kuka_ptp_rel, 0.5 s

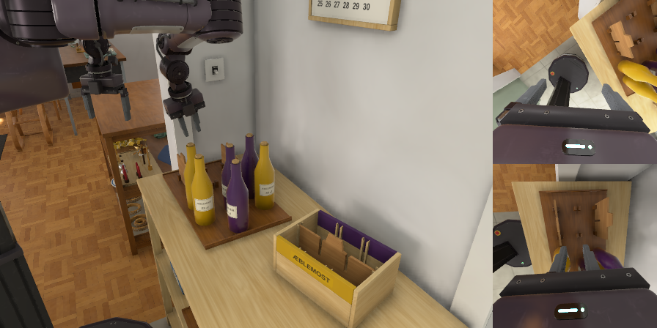R joints 86 27 -105 101 -65 -19 92, 482 -55 240, 24 8 -97, 91 -36 20, 31. L joints 129 19 -137 137 -43 6 -136, 305 109 303, 0 0 -100, 49 -87 0, 110. Torso joints 912. Base. Camera -168 -887 660, 65 60 -47, 67 -74 -3

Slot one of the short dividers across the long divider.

R: PTP_REL {A1 -5.14, A2 -21.21, A3 -1.78, A4 -27.57, A5 -4.61, A6 12.34, A7 -2.59}
L: PTP_REL {A1 0.07, A2 -0.09, A3 0.18, A4 0.12, A5 -0.06, A6 0.03, A7 0.25}
